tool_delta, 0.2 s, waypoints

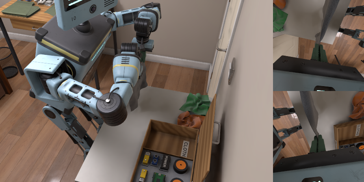R -43 836 923, 0 100 1, 96 1 -28, 2. L 20 833 1133, 1 100 -1, -96 1 28, 3. Base. Camera 1096, -1 69 73, 100 2 0

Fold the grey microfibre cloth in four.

R501500500500500500498 L498500500500500500502
